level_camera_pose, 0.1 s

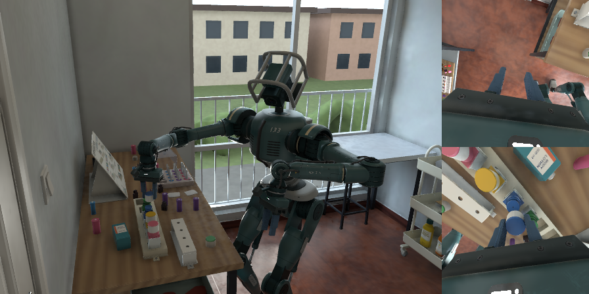R -295 687 1389, 0 100 0, -98 0 22, 36. L 167 656 1079, -16 97 -21, -39 13 91, 40. Base. Camera 853, 0 32 95, 100 -1 0
R426672597500600500402500522036 L542664520484597479461513591040 B500500500

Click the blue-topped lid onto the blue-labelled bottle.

R426672597500600500402500522025
